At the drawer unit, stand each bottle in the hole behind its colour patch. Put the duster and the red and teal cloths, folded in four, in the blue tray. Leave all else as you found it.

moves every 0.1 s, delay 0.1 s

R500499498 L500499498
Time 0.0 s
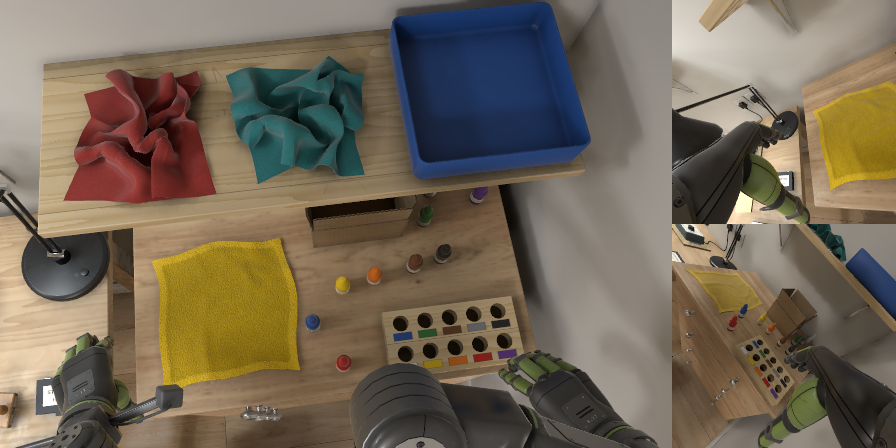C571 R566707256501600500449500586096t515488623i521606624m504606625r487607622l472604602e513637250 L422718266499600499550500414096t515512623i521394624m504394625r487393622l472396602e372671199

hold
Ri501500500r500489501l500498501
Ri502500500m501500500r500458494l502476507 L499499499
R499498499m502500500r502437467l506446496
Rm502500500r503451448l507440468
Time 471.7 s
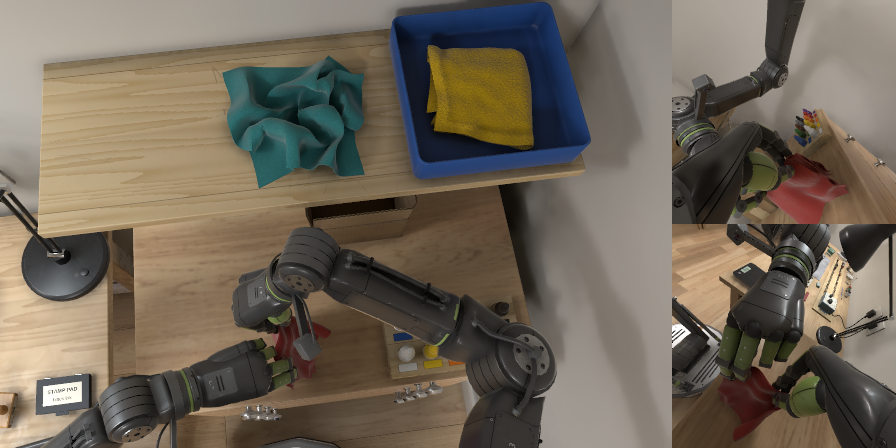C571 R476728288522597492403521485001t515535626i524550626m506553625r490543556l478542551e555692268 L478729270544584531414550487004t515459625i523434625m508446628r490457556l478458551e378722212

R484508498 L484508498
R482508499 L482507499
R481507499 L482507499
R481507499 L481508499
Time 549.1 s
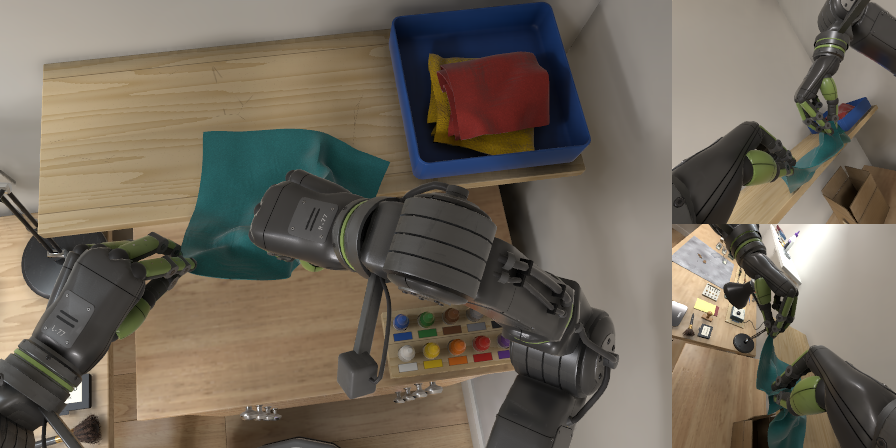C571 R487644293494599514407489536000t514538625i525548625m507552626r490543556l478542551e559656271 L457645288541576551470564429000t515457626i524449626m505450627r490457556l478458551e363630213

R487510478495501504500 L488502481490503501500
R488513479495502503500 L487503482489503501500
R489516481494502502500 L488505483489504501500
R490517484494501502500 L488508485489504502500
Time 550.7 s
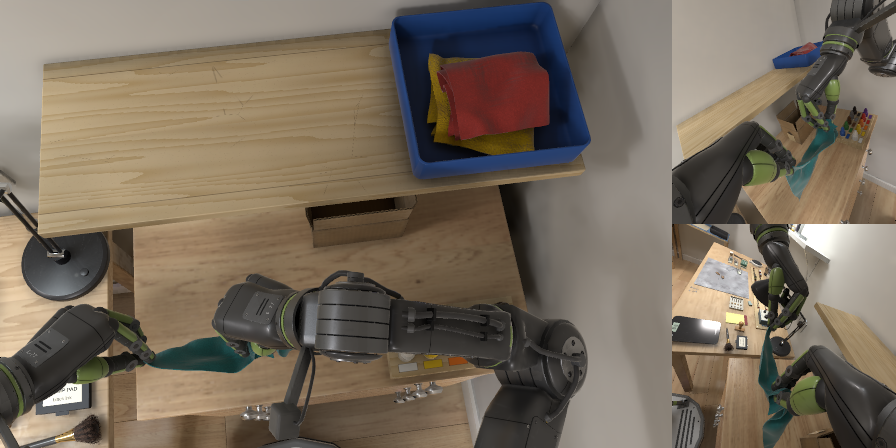C571 R473683274491598485409498542000t514538625i525548625m507552626r490543556l478542551e560679270 L440679270537593496458512410000t515457626i524449626m505450627r490457556l478458551e352640202

R499519498498500500500 L500523498497501502500
R499515499498500500500 L499517498497500501500
R500511499 L499512499
R500507498 L500507499499501501500
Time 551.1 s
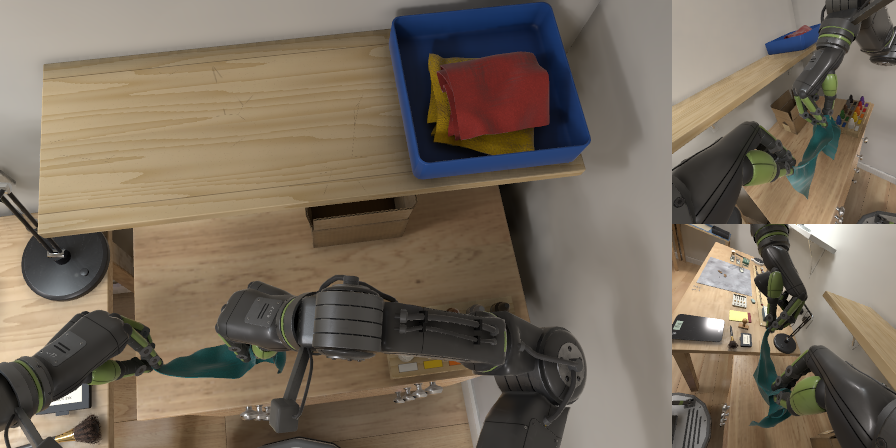C571 R472691274491598481409500542000t514538625i525548625m507552626r490543556l478542551e562685268 L440688269534594491456507410000t515457626i524449626m505450627r490457556l478458551e352642204

R500502498
L500500499500500500500
L500499499
hold
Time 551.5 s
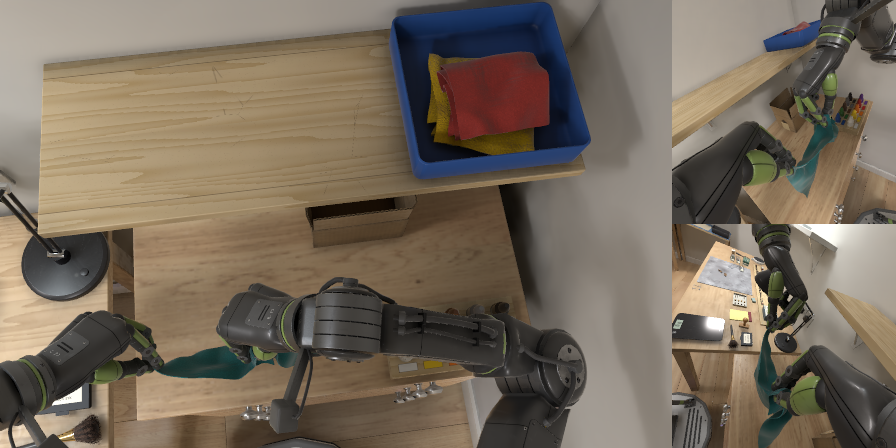C571 R472693274491598481409500542000t514538625i525548625m507552626r490543556l478542551e562686267 L440690269534594490455507411000t515457626i524449626m505450627r490457556l478458551e352643205

hold
hold
hold
hold
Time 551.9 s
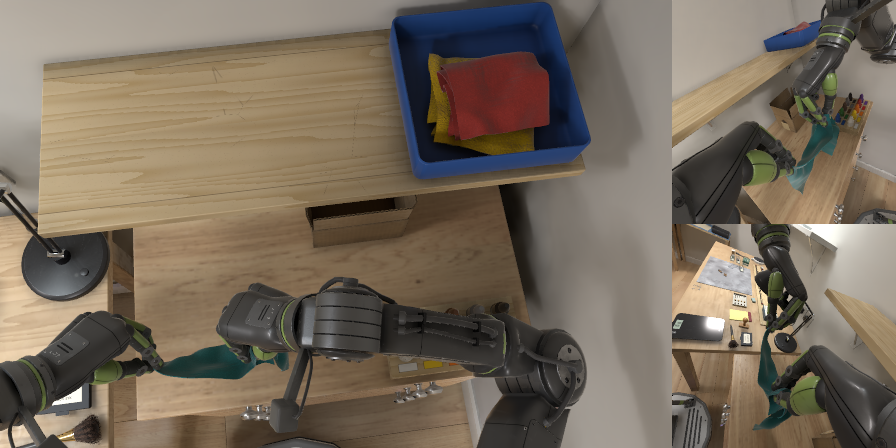C571 R472693274491598481409500542000t514538625i525548625m507552626r490543556l478542551e562686267 L440690269534594490455507411000t515457626i524449626m505450627r490457556l478458551e352643205

L501499499
R501499499 L502499500
hold
hold
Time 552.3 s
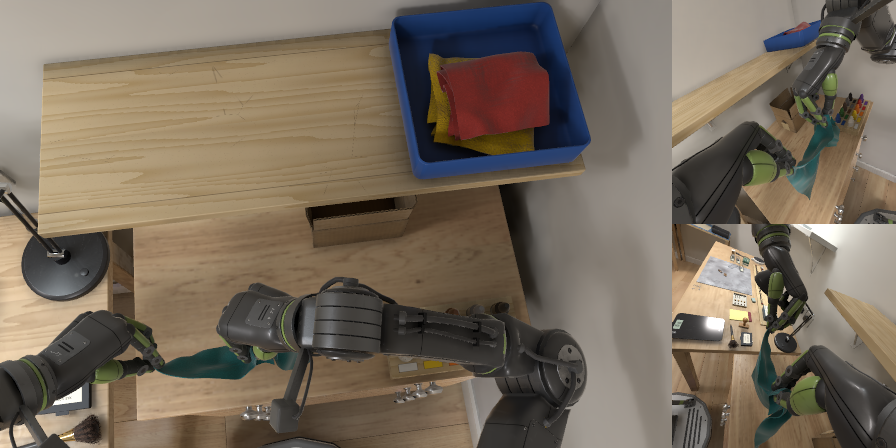C571 R472693274491598481409500542000t514538625i525548625m507552626r490543556l478542551e562686267 L440690269534594490455507411000t515457626i524449626m505450627r490457556l478458551e352643205

R501499499
hold
hold
hold
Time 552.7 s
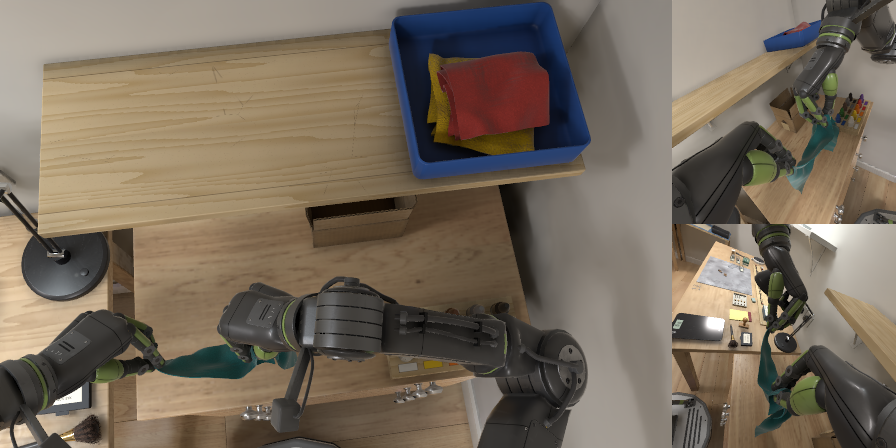C571 R472693274491598481409500542000t514538625i525548625m507552626r490543556l478542551e563686267 L440690269534594490455507411000t515457626i524449626m505450627r490457556l478458551e352643205

hold
hold
hold
hold
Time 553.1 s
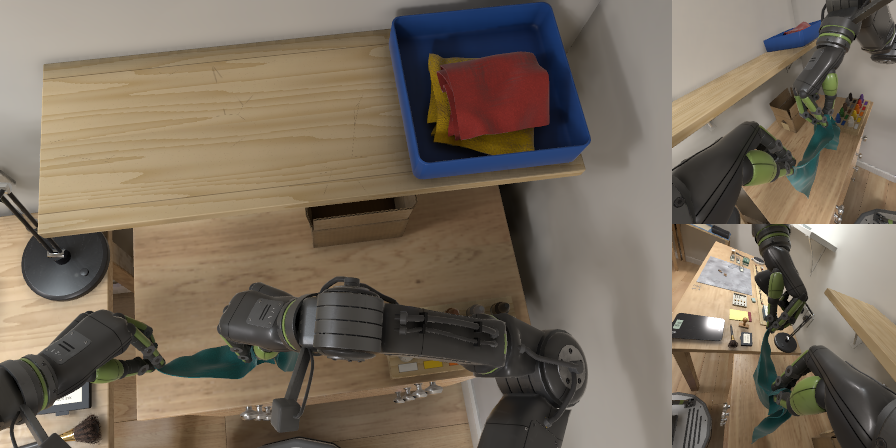C571 R472693274491598481409500542000t514538625i525548625m507552626r490543556l478542551e563686267 L440690269534594490455507411000t515457626i524449626m505450627r490457556l478458551e352643205

hold
hold
hold
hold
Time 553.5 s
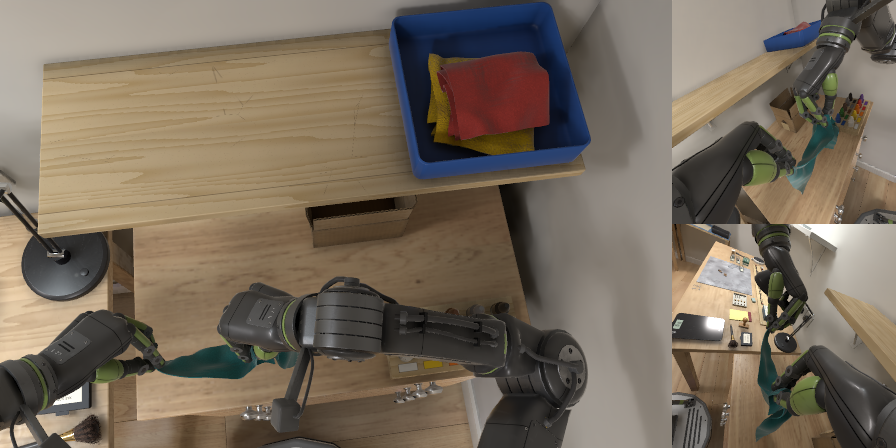C571 R472693274491598481409500542000t514538625i525548625m507552626r490543556l478542551e563686267 L440690269534594490455507411000t515457626i524449626m505450627r490457556l478458551e352643205

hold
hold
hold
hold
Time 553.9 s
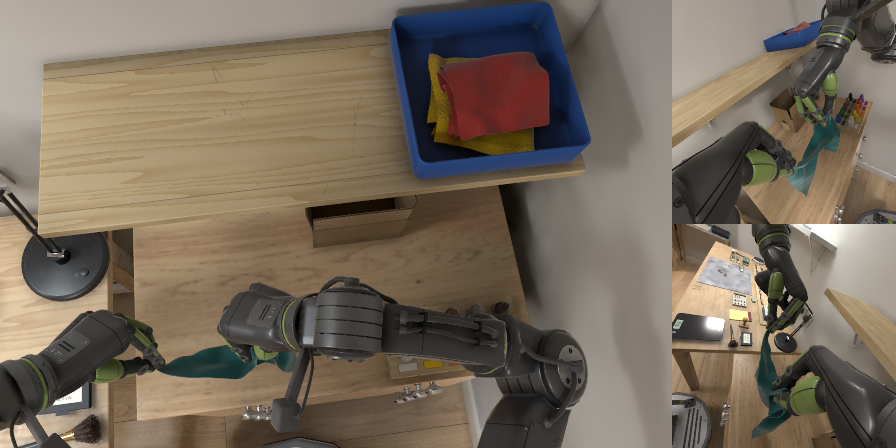C571 R472693274491598481409500542000t514538625i525548625m507552626r490543556l478542551e563686267 L440690269534594490456507411000t515457626i524449626m505450627r490457556l478458551e352643205

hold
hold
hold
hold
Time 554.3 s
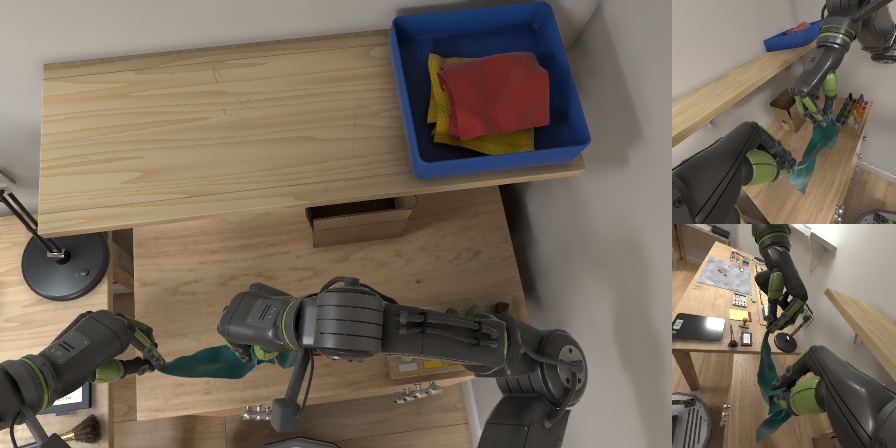C571 R472693274491598481409500542000t514538625i525548625m507552626r490543556l478542551e563686267 L440690269534594490456507411000t515457626i524449626m505450627r490457556l478458551e352643205

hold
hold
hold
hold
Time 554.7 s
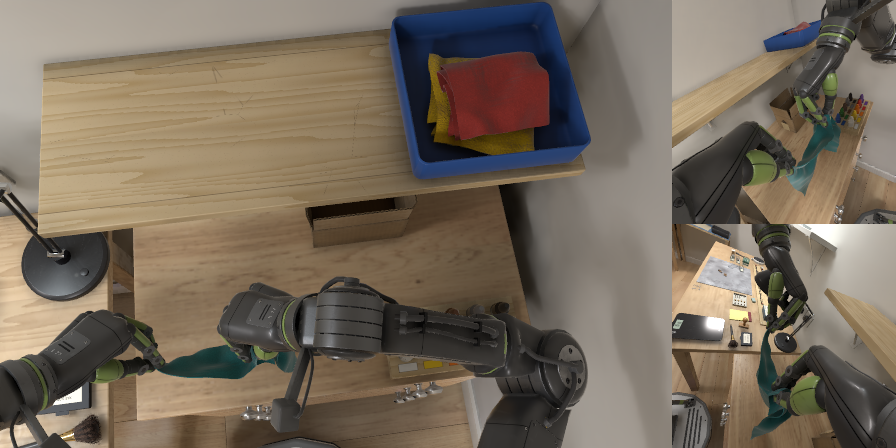C571 R472693274491598481409500542000t514538625i525548625m507552626r490543556l478542551e563686267 L440690269534594490455507411000t515457626i524449626m505450627r490457556l478458551e352643205

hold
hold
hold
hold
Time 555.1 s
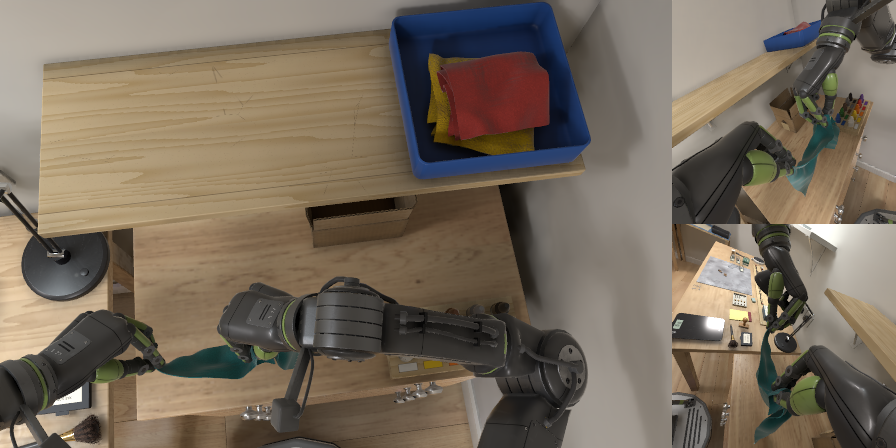C571 R472693274491598481409500542000t514538625i525548625m507552626r490543556l478542551e563686267 L440690269534594490455507411000t515457626i524449626m505450627r490457556l478458551e352643205

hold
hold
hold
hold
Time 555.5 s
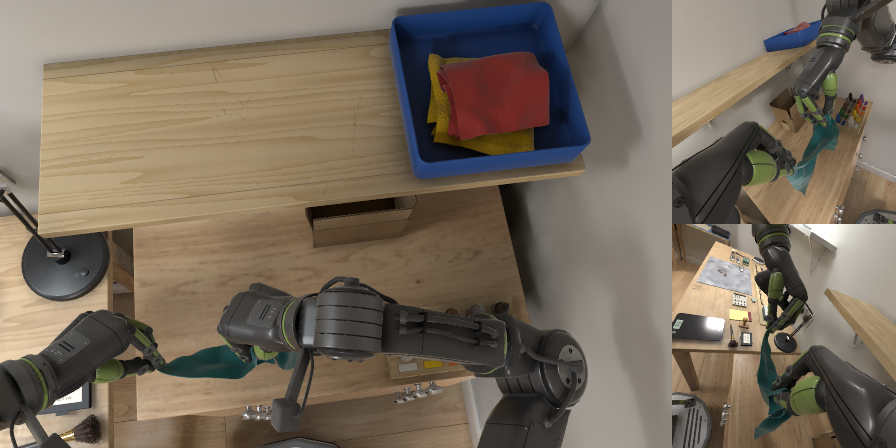C571 R472693274491598481409500542000t514538625i525548625m507552626r490543556l478542551e563686267 L440690269534594490455507411000t515457626i524449626m505450627r490457556l478458551e352643205

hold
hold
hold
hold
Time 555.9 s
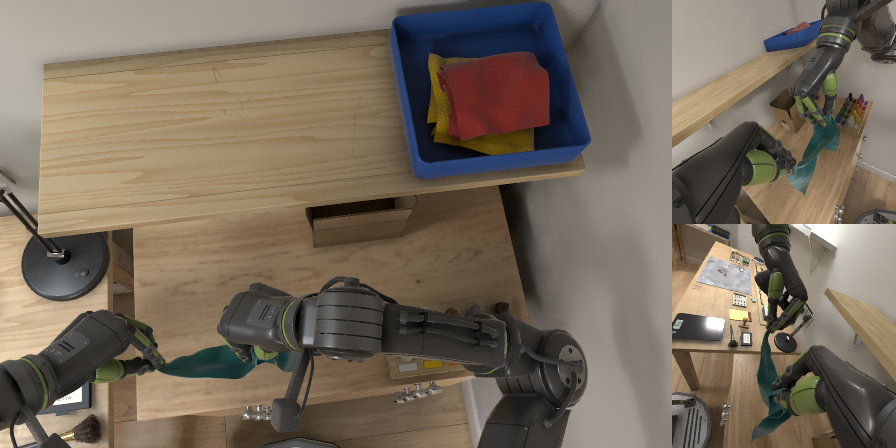C571 R472693274491598481409500542000t514538625i525548625m507552626r490543556l478542551e563686267 L440690269534594490455507411000t515457626i524449626m505450627r490457556l478458551e352643205

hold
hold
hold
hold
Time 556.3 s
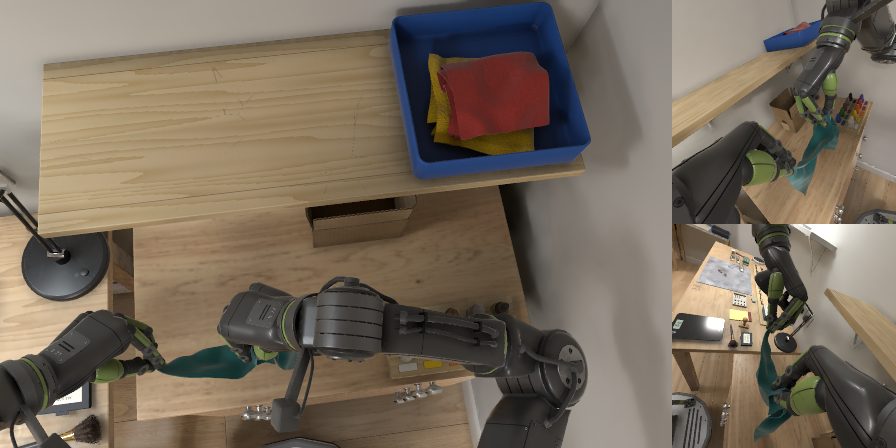C571 R472693274491598481409500542000t514538625i525548625m507552626r490543556l478542551e563686267 L440690269534594490455507411000t515457626i524449626m505450627r490457556l478458551e352643205

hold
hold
R501500499500497499500
R501501499501494499500
R501502499501492500500
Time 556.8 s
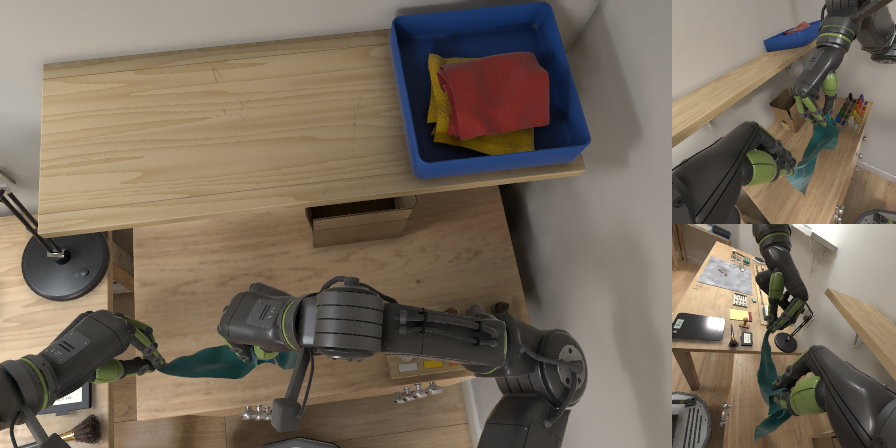C571 R472693274492598481409500540000t514538625i525548625m507552626r490543556l478542551e562686267 L440690269534594490455507411000t515457626i524449626m505450627r490457556l478458551e352643205

R502503499502489500500
R503503499503485499500 L500500499
R503504499504482499500
R503505499504481499500
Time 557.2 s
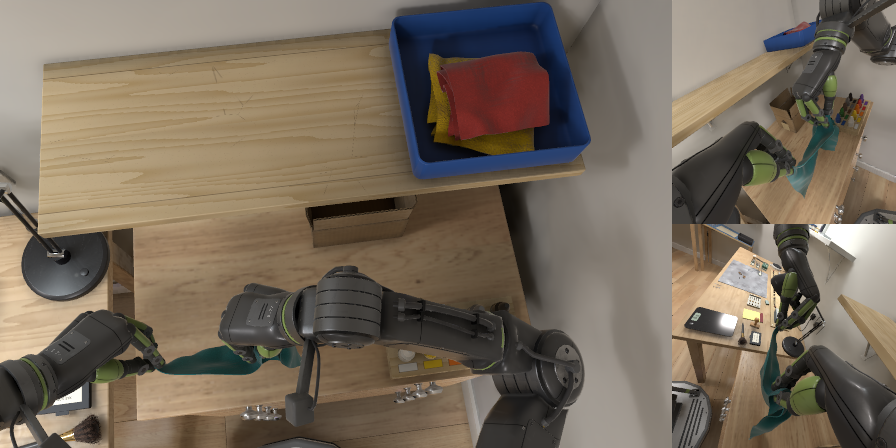C571 R473694274496598483403500525000t514538625i525548625m507552626r490543556l478542551e562687267 L440690269534594490455507411000t515457626i524449626m505450627r490457556l478458551e352643205

R503504499503482499500
R503503499502485500500 L499499498
R503503499502488500500
R502502499502492499500 L500499499
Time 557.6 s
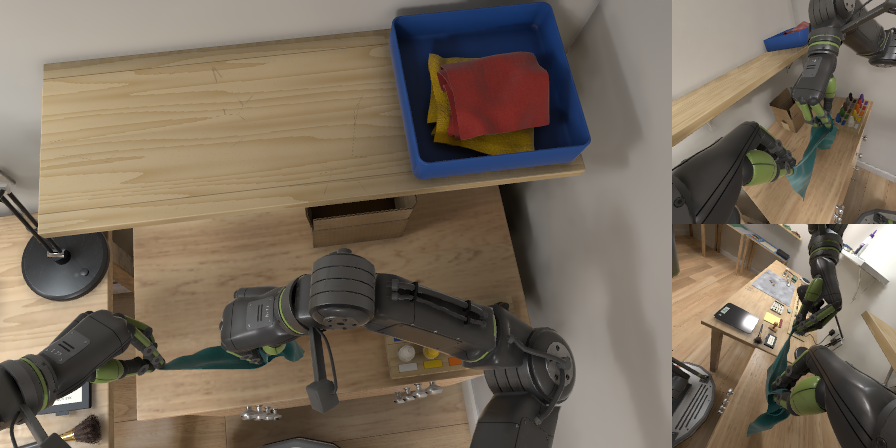C571 R474697274500599487400500499000t514538625i525549625m507552626r490543556l478542551e560688268 L440690269534594490455507411000t515457626i524449626m505450627r490457556l478458551e352643205

R501501498501495499500
L500499499
hold
hold
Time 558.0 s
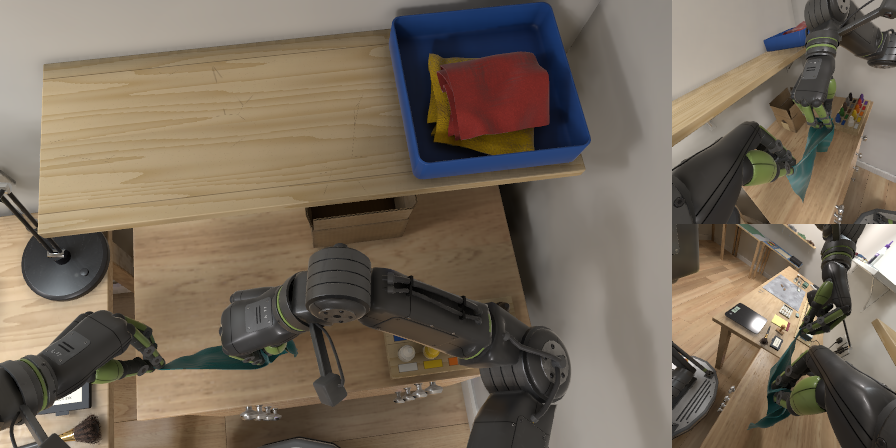C571 R474697274502599489401500490000t514538625i525550625m507552626r490543556l478542551e559689268 L440690269534594490455507411000t515457626i524449626m505450627r490457556l478458551e352643205

hold
hold
hold
hold
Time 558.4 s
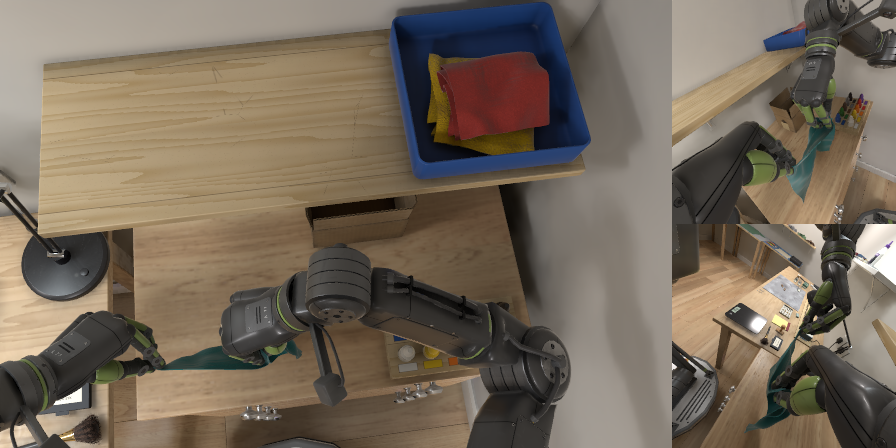C571 R474697274502599489401500490000t514538625i525549625m507552626r490543556l478542551e559689268 L440690269534594490455507411000t515457626i524449626m505450627r490457556l478458551e352643205

hold
hold
hold
hold
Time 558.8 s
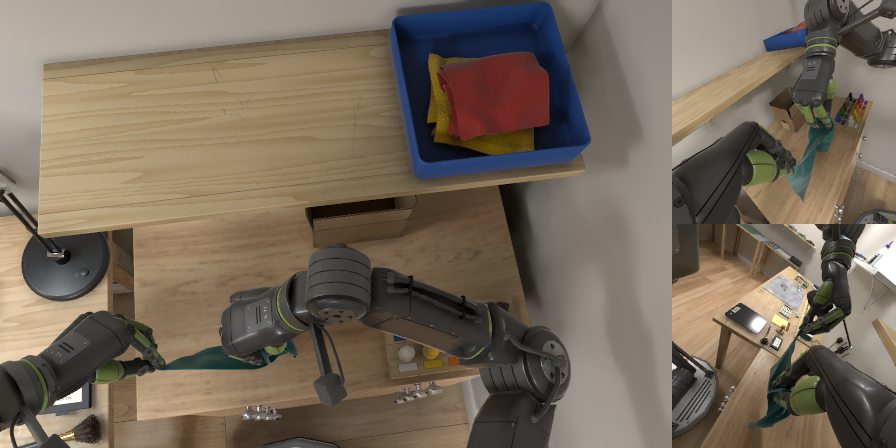C571 R474697274502599489401500490000t514538625i525549625m507552626r490543556l478542551e559689268 L440690269534594490455507411000t515457626i524449626m505450627r490457556l478458551e352643205

hold
hold
hold
hold
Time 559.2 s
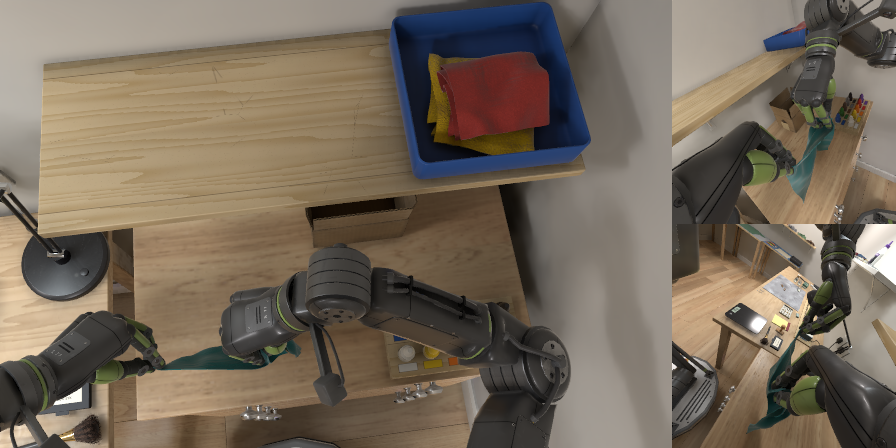C571 R474697274502599489401500490000t514538625i525549625m507552626r490543556l478542551e559689268 L440690269534594490455507411000t515457626i524449626m505450627r490457556l478458551e352643205

hold
hold
hold
hold
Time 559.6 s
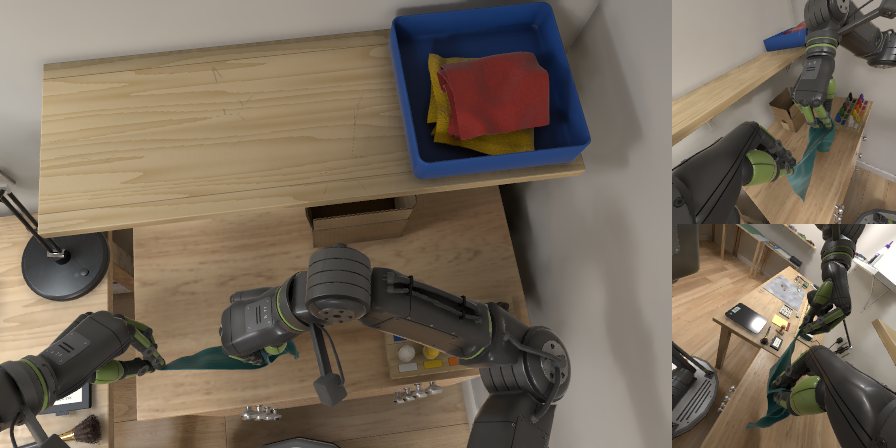C571 R474697274502599489401500490000t514538625i525549625m507552626r490543556l478542551e559689268 L440690269534594490455507411000t515457626i524449626m505450627r490457556l478458551e352643205

R500499499t502513496
R499499499t502505498i499501500m500502499r500499502l500499501
Rt501492499i500513501m500513499r500499504l501498505
Rt501484500i500520501m500518500r500498508
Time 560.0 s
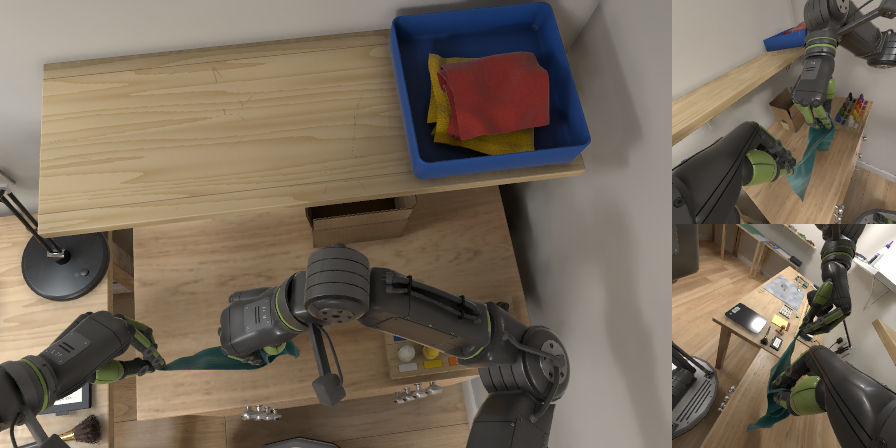C571 R474697274502599489401501490000t514538625i525550626m507553626r490543556l478542551e558689268 L440690269534594490455507411000t515457626i524449626m505450627r490457556l478458551e352643205

Rt501483500i500519500m500517500r500499505l500499503 L500499499
R501499499t500490500i499513499m500509500l500500502
R504499500500502501500i499505499r500500502
R508500501500504501500l500500502
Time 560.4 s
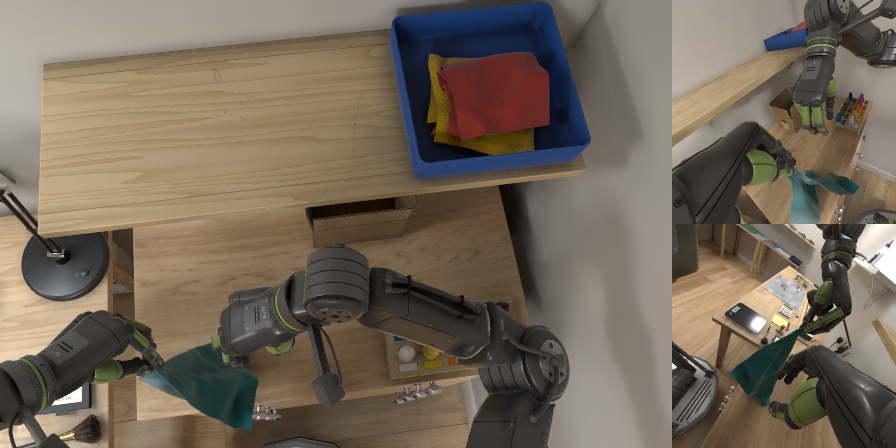C571 R474697274502599489400501490034t515522625i524571626m507572625r490541563l478540556e558689268 L440690269534594490456507411000t515457626i524449626m505450627r490457556l478458551e352643205

R511500502499506502500r500500502 L501496500
R512500503498509502500r500500502l500500502 L502492502
R515500505497512502500 L502487504
R517500506497514503500l501499501 L502483506
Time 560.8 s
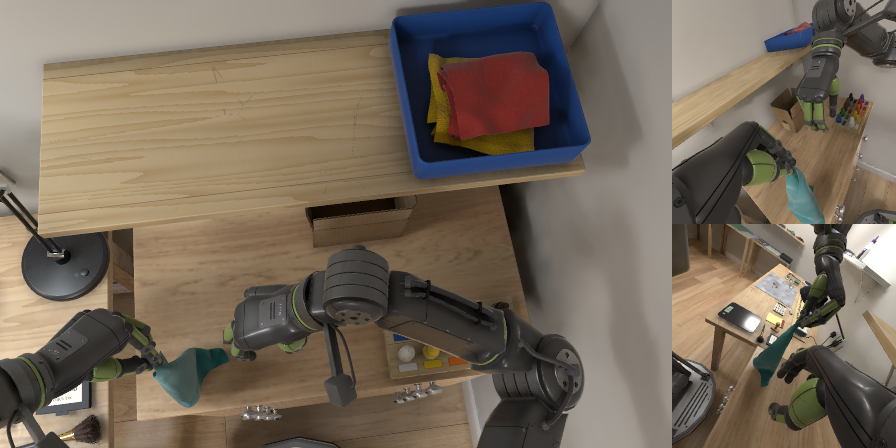C571 R478698275498599487400498499036t515521625i524572626m507572625r490541565l478540558e564689265 L440689270534594490456507411000t515457626i524449626m505450627r490457556l478458551e352643205

R518501506496515504500 L502478509
R519501507496515504500 L502474510e508489506
R516503507496515504500 L502474510
R511505507496515505500 L502475510501499501500
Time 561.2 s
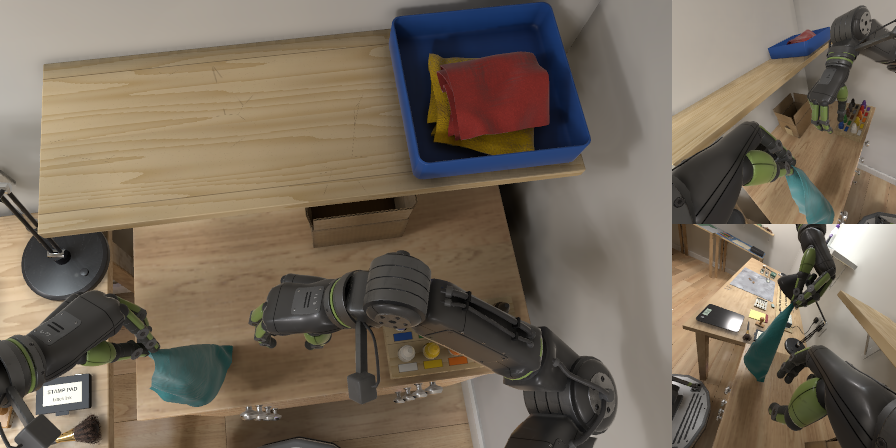C571 R485698279490598483403494521036t515521625i524572626m507572625r490541566l479539559e574690259 L440680274534594490456507411000t515457626i524449626m505450627r490457556l478458551e355640207

R506506507496515506500 L502479508504496502500
R504508507496515506500 L503482507506494503500
R503508506496515506500 L503485505507494503500
R502508507496515506500 L503486505508493503500
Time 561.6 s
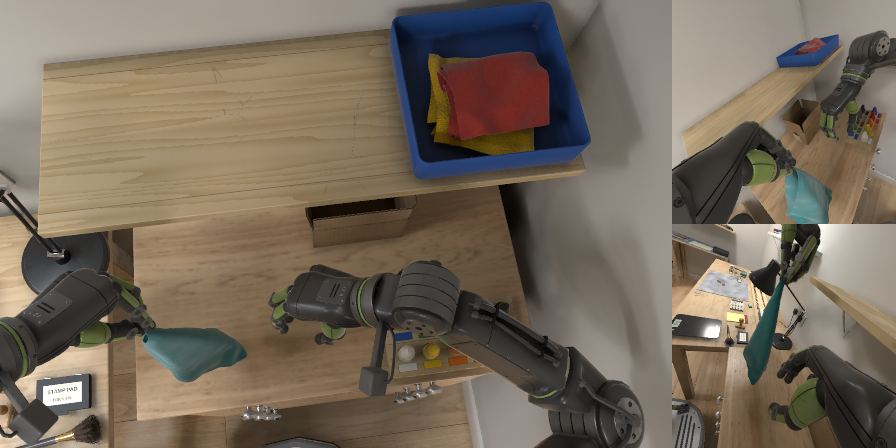C571 R488701282478596480411488543036t515521625i524572626m507572625r490541566l479539559e581692252 L441671279531595496460510409000t515457626i524449626m505450627r490457556l478458551e358635209

R502508507496515506500 L503487505508493504500
R502508506496515506500 L504487504507493504500
R502508506496514506500 L504488504507493503500e509483498
R502507505496513506500 L503489504507494503500e509485498
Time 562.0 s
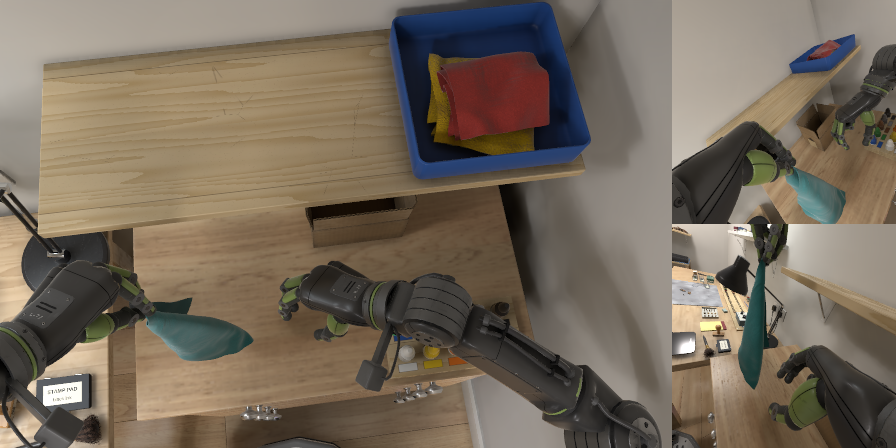C571 R489705285465592481424484563036t515521625i524572626m507572625r490541566l479539559e586694246 L443666282526596510468518407000t515457626i524449626m505450627r490457556l478458551e361628208

R502506504497511505500 L502491503506495503500e508489499
R501505503498509504500 L501493502504496502500e506492500
R500502502499506503500 L501494501503497501500
R500501501499504501500 L500496501502498501500
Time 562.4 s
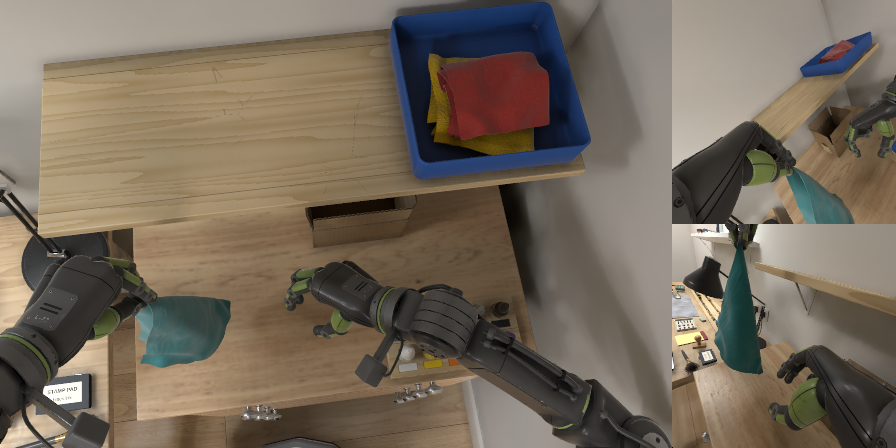C571 R490708288455588483437482576036t515521625i524572626m507572625r490541566l479539559e589695241 L444662284521596520475525406000t515457626i524449626m505450627r490457556l478458551e364623207

hold
hold
hold
hold
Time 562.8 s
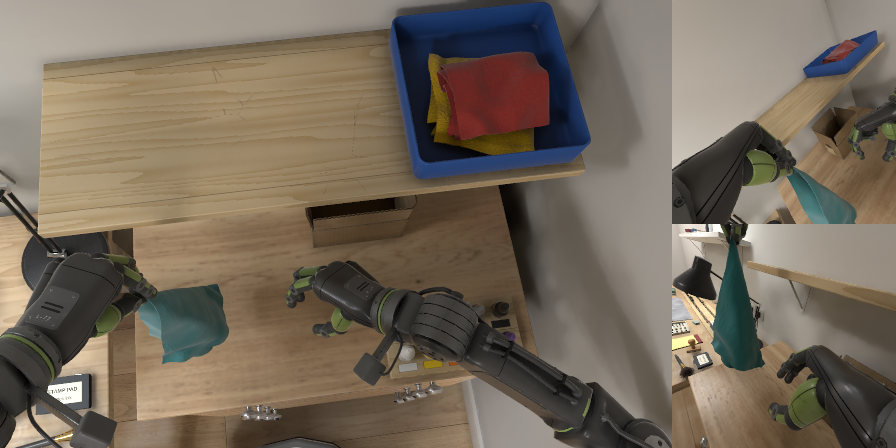C571 R490709289454587484440483578036t515521625i524572626m507572625r490541566l479539559e589695241 L444661285519596522476526406000t515457626i524449626m505450627r490457556l478458551e365622207

hold
hold
hold
hold
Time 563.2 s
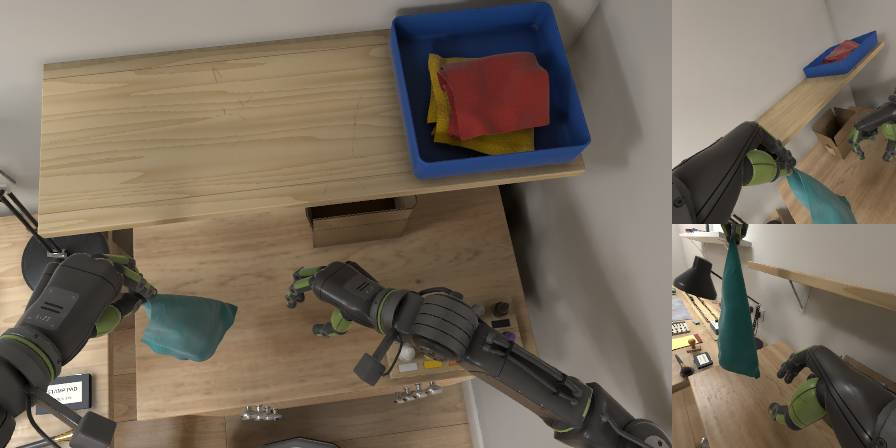C571 R490709288454587484440483578036t515521625i524572626m507572625r490541566l479539559e589695241 L444661285519596522476526406000t515457626i524449626m505450627r490457556l478458551e365622207

hold
hold
hold
R498499499 L499499498
